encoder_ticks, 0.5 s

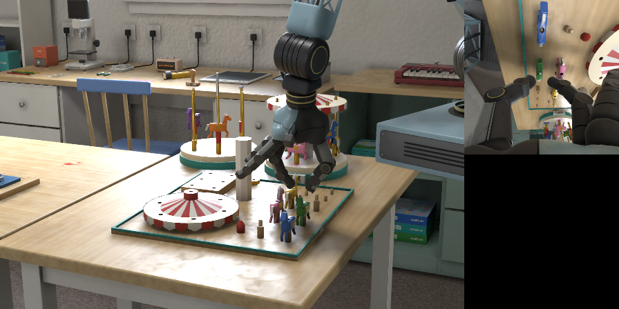R joints -41 21 15 142 -42 27 71, 328 276 116, 14 -17 -98, 91 40 7, 22, tips 0 -24 176, 30 122 159, 0 22 178, -30 125 157. Torso joints 482. Base. Camera -646 1410 575, 70 -67 -26, -70 -72 -1
1581,2291,2218,3664,1568,2353,2860,22,0,-24,176,30,122,159,0,22,178,-30,125,157,482,0,0,2048

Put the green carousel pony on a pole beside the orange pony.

1525,2350,2159,3664,1489,2301,2946,12,0,-19,176,30,125,157,0,17,178,-30,124,157,482,0,0,2048
